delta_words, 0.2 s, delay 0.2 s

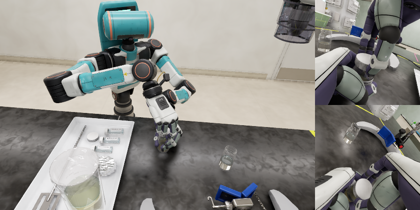R 50 469 496, 1 100 0, 62 -1 -79, 40, tips 15 12 122, 25 67 123, 6 67 123, -8 31 78, -18 32 70. L 35 524 480, -49 47 -74, -75 21 63, 11, tips 19 -33 119, 24 -63 121, 7 -57 122, -8 -30 65, -17 -31 57. Camera 557, 3 58 81, 100 -4 0

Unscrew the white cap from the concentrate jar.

R down 2 away 1 tipaway 0 close 15t500501500i499492499m500500499r500500499l501500500 L near 1 tipaway 0 close 11t496460476i499508498m496529480r500501498l501500501
